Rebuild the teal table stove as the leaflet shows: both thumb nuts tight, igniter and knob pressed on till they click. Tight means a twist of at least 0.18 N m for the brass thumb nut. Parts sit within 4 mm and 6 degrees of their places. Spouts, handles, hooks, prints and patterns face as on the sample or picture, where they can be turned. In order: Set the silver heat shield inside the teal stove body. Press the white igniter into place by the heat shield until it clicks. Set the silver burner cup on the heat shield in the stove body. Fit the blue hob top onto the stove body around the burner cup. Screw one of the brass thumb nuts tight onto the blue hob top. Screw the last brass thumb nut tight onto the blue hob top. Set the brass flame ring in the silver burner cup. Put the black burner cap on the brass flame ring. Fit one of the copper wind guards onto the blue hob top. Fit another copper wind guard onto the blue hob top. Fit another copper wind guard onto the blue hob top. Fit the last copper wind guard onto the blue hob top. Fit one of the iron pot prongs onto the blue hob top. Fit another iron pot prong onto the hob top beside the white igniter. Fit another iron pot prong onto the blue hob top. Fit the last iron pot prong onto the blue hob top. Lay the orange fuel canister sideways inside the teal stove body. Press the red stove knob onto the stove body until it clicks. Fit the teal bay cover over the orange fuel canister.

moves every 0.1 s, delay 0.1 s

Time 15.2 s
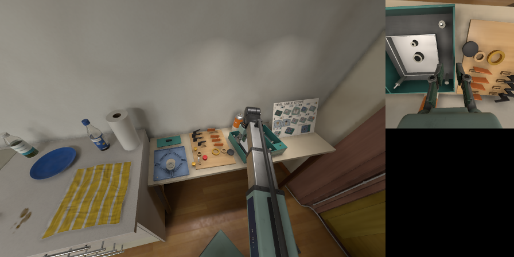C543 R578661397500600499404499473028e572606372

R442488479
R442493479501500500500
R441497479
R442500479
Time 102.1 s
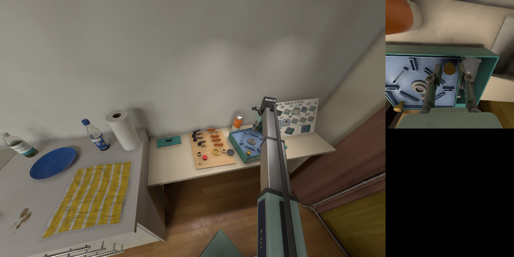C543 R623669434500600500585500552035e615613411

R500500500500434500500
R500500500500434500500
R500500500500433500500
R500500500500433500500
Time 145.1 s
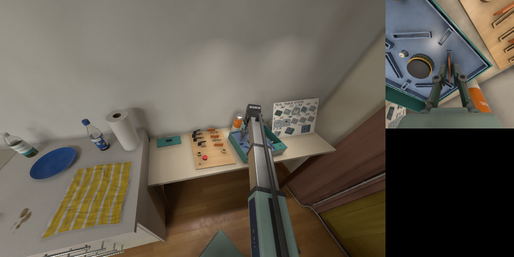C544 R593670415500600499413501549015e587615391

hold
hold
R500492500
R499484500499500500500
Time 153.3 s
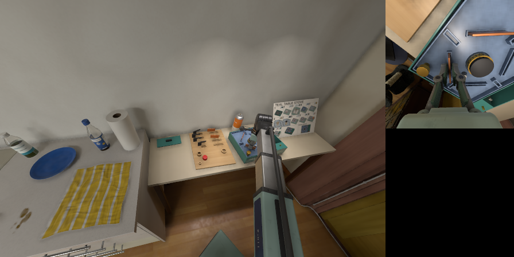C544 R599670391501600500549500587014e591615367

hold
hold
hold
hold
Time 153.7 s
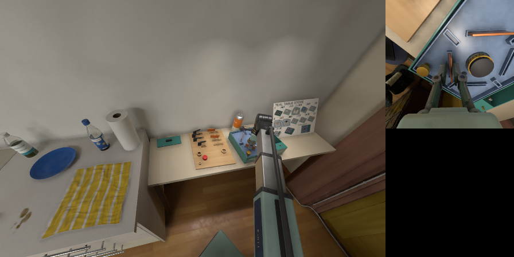C543 R599670391501600500549500587015e591615367

R500490500
R499480501
R492474505499498500500
R483476511499495500505
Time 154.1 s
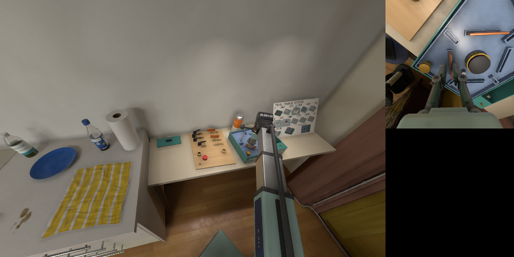C543 R598665392501600500549500587015e591610368

R469483521500492500500
R458492528500489500500
R449500533500487500500
R445505535500486501500
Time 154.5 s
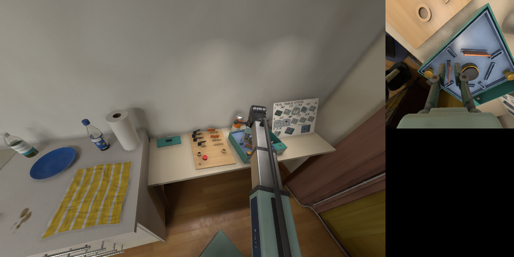C544 R585661400501600499537500593020e579606377

R444509536500486501500
R444512536500486501500
R445513536500486501500
R446513535500486501500
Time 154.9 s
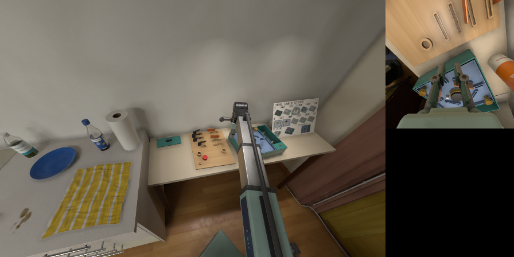C544 R565664413500600499521501598020e562609389

R447514534501487500500
R450515532501488500500
R461516525500491500500
R473514517500494501500
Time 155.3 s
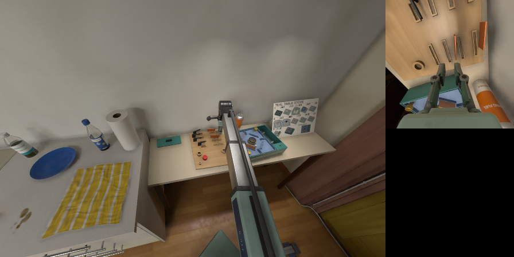C544 R547670425501600499506501600020e547614400

R486510509
hold
hold
hold
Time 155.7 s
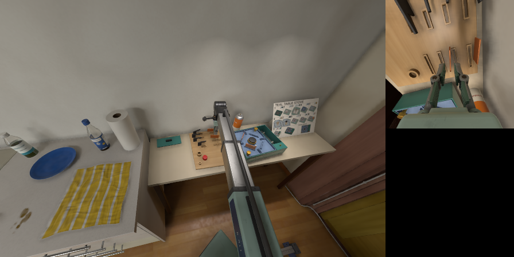C544 R543672427500600500503500600020e544616402

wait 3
R500511500
R500522500500501500500
R500529500
R501527500
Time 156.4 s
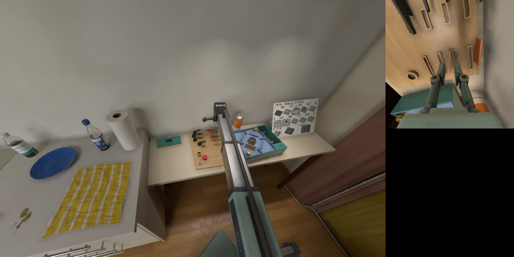C544 R544677427500600499504501600020e544622402

R501518499
hold
hold
R500500500
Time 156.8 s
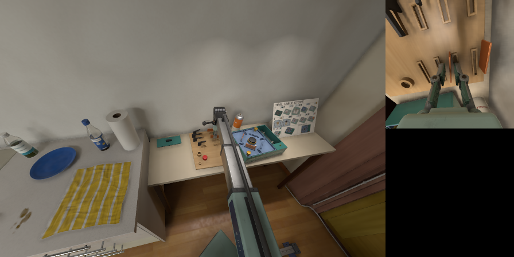C543 R544683427500600500504501600020e544626402

R500500500500500500480
hold
hold
hold
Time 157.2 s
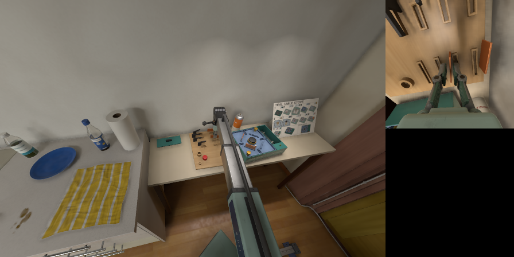C543 R544683427500600500504500600003e544626402

hold
hold
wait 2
R500488500500499500500
R502475500500496500500
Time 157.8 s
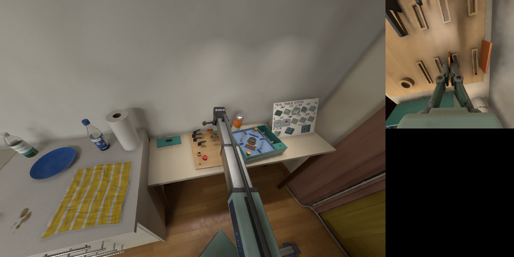C544 R544682427500600500504501600002e544625402

R508460497500491500500
R516454494500486500500
R529454490500483500500
R540459486500481500500
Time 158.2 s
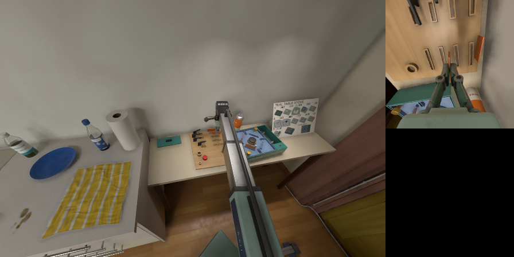C543 R549667425500600500489500599002e549612400

R550468482500480500500
R555477479500479500500
R559484477500478500500
R562489477499478499500
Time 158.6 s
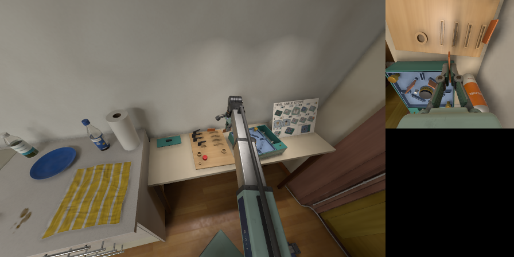C544 R568657418499600500464500593002e565603393

R563493477499478499500
R563496478500478499500
R563499478500479500500
R563501477500479500500
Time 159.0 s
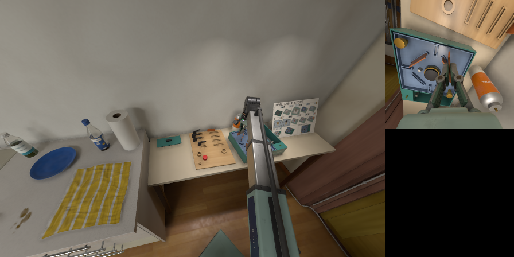C543 R590656410500600500440500580002e585602386

R563504477500479500500
R562507477500478500500
R558513478500478500500
R551519481500480499500
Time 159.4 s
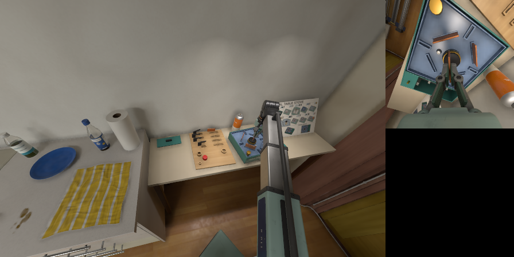C543 R613658402499600500421500562002e604604379

R536524486500485499500
R521525492500490499500
R509518496
hold
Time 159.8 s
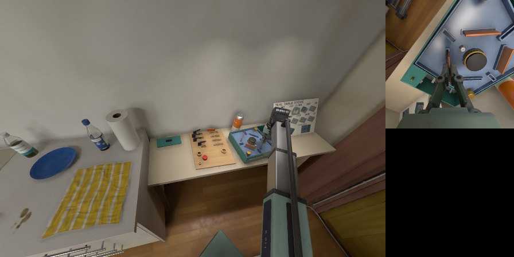C544 R622666398500600500413500549002e613611375

hold
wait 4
R500501500
R501503500499500501500
R501504501
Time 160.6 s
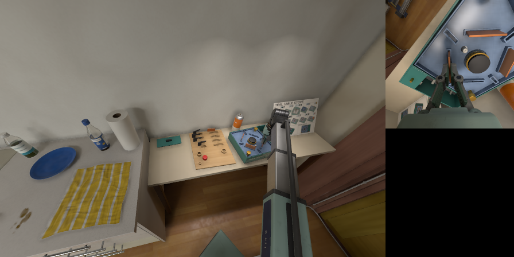C543 R623667398500600500413500549002e613612375

R501505501
R500504500500500501500
R500505500
R500505500
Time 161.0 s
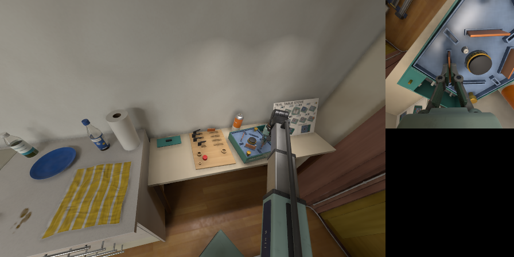C543 R623669398499600499413499549002e614613376

R500506500
R500505500
hold
hold
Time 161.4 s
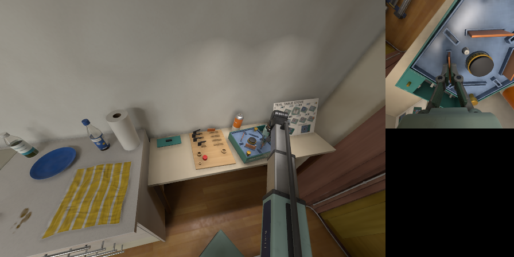C543 R623670398499600500413499549002e614615376

hold
R500500500500500500500
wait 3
R500500500500500500510
R500500500500500500509
hold
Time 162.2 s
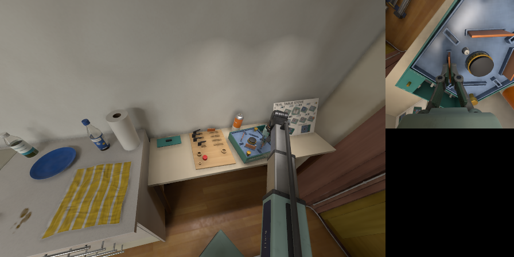C544 R623670398499600500413499549016e613614375

hold
hold
hold
hold
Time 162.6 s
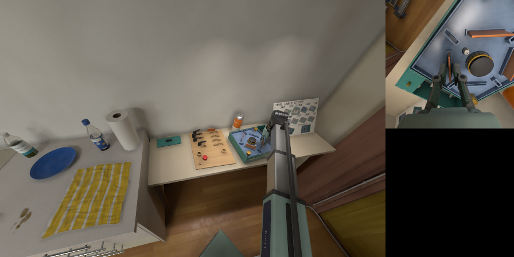C544 R623670398499600500413499549015e613614375

hold
hold
hold
hold
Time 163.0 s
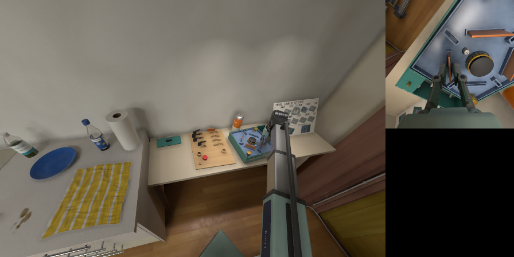C543 R623670398499600500413499549015e613614375

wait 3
R500491500
R500482500499498500500
R497478499499491500500
R493481498500482500505
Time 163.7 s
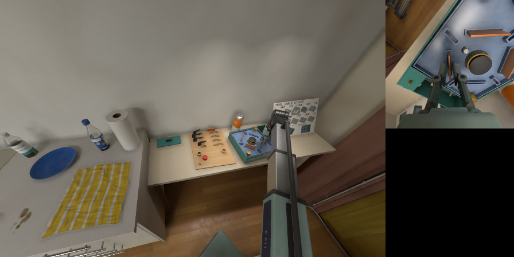C543 R623666398499600499412500548015e613610376

R487485496500471500500
R482488495500463500500
R479490494500458500500
R477493494500456500500
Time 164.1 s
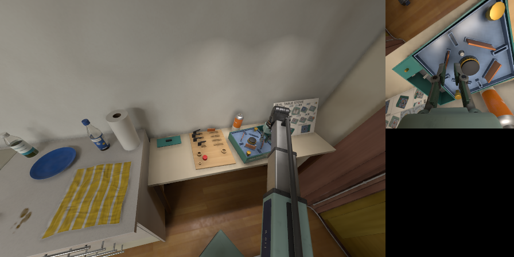C543 R618661397500600499401500513020e608606374

R477494493500455500500
R477494493500455500500
R477495494500456500500
R477496494500457500500
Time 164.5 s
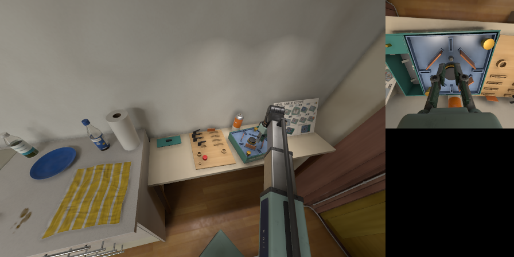C544 R610659394500600499409500459020e600604371

R477498494501458500500
R478499494501461501500
R482502494501470501500
R487505496500480501500
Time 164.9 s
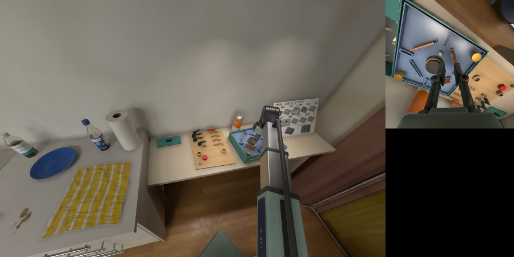C543 R602658392500600500440500420020e594604368

R492506498500490500500
hold
R499501500500499500500
hold
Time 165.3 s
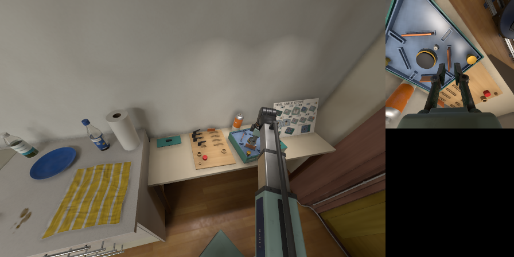C543 R599659391500600500451500413020e592605367

hold
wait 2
R500511500
R500522500
R500530500
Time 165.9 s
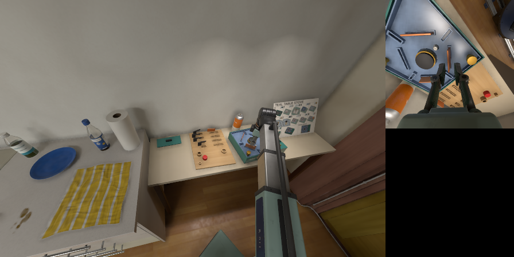C543 R599663391500600500451500413020e592608367

R500529500
R500519500
hold
hold
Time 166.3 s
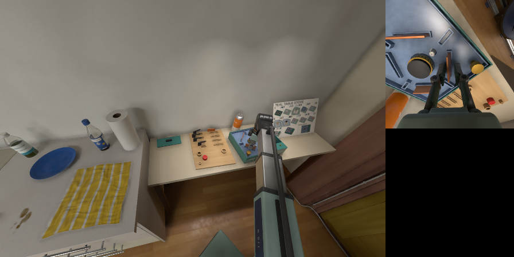C544 R599670391500600500451500413020e592615367

hold
R500500500500500500488
hold
hold
hold
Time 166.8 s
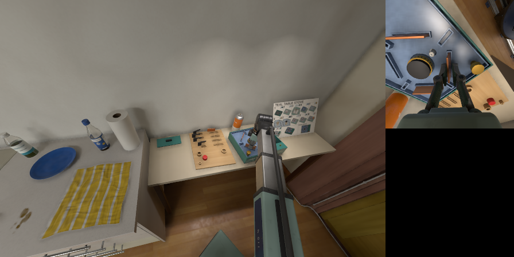C543 R599670391500600500451500413006e592615367

R500500500500500500509
hold
hold
hold
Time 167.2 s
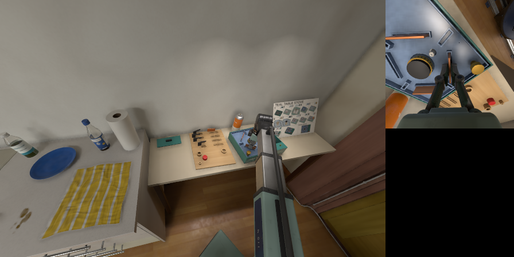C544 R599670391500600500451500413012e592615367

hold
hold
hold
hold
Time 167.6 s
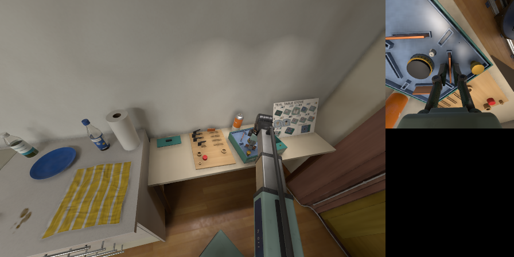C543 R599670391500600500451500413015e592615367

R500489500
R499478501
R492472506501497500500
R483476514502495499504
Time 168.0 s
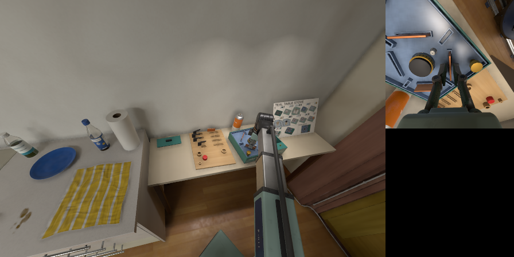C543 R599666391500600500451500413015e591610368

R470484526503491498500
R460492534504489498500
R452499540505486498500
R450503542505486498500
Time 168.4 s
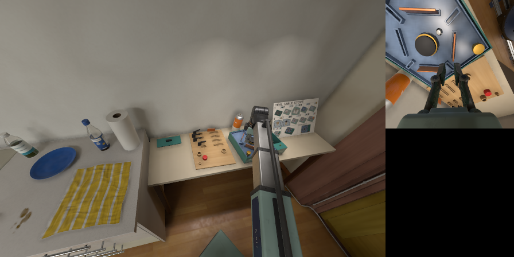C544 R588660401502600504461505408019e579606375

R449507542505486498500
R449509542505487499500
R449511542505487499500
R450511543505487499500
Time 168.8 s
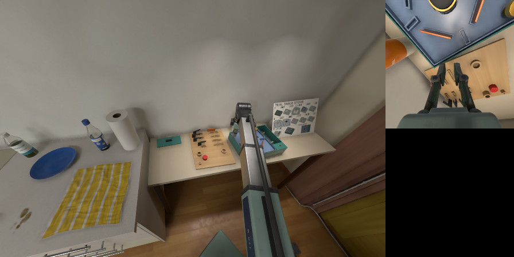C544 R569663416503599510477511403019e563609387

R450512543506486500500
R450512542506486500500
R452513540506487500500
R454514538505488500500
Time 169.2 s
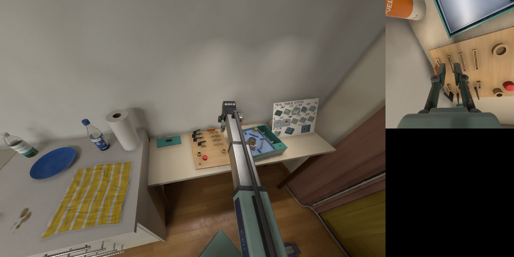C543 R551667431501598517494517402019e548613398

R464514531504491501500
R476513522503494500500
R487509512502497500500
hold
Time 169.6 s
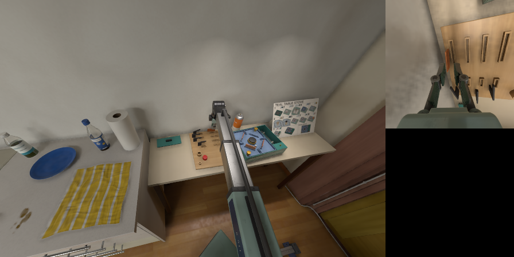C544 R539672442499598522505522403019e540617404

hold
hold
hold
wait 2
R501511502
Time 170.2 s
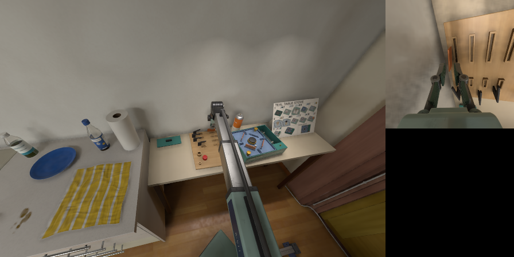C543 R539672442499597522505522403019e540618405

R501521505
R501529507
R500527507
R500519504
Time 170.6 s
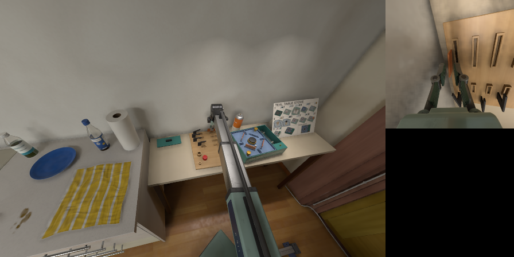C543 R539681444499597522505522403019e540625407

hold
hold
hold
R500500500500499500481
hold
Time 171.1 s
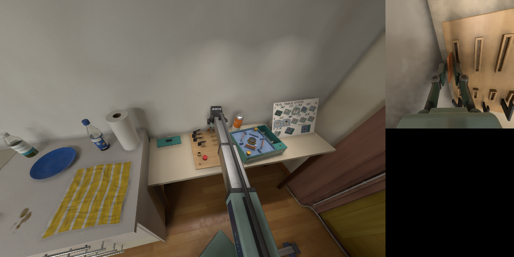C544 R539683445499597522505522403019e540627407

hold
hold
hold
hold
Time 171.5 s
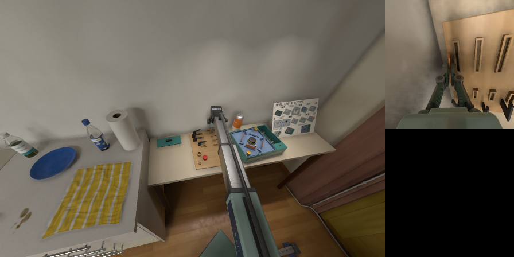C544 R539683445499597522506522403002e540627407

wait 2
R501490499500502500500
R504479499499503500500
R513468496498505500500
R524465493496508500500
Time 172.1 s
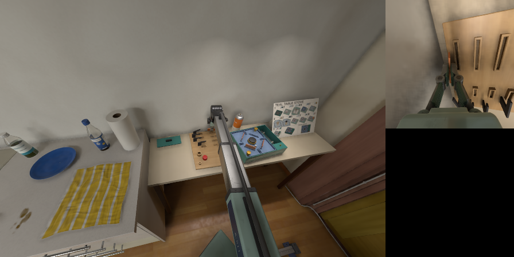C544 R540679444499598522504522403002e541622407

R537467489496509500500
R546470486496510500500
R553475483496510500500
R556479483495511500500
